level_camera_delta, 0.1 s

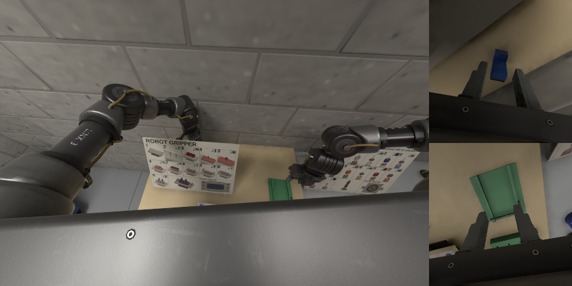R 356 643 188, 0 100 0, 99 0 -16, 40. L -119 726 427, 0 100 -1, -62 0 79, 40. Base. Camera 795, 0 86 51, 100 0 0

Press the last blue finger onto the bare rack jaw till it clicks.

R500500500 L500515500501500500500 B500500500
